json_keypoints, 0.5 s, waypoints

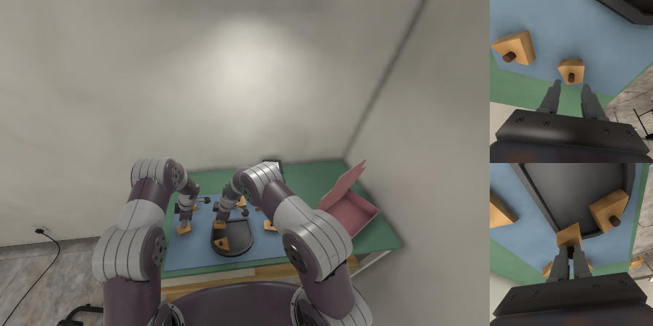R 454 65 109, 7 31 -95, -98 19 -1, 14. L 468 228 104, -3 30 -95, -99 -11 -1, 40. Base. Camera 25 -8 869, 72 -8 -69, -11 -99 0
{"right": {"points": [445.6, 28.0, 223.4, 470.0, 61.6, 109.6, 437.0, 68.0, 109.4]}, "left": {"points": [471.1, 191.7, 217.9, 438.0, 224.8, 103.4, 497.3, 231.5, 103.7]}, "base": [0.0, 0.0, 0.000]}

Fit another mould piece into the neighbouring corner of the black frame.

{"right": {"points": [446.7, 28.4, 187.0, 464.7, 63.2, 73.1, 444.7, 67.2, 72.9]}, "left": {"points": [471.0, 191.8, 217.9, 437.9, 224.8, 103.4, 497.2, 231.5, 103.8]}, "base": [-0.1, -0.1, 0.000]}
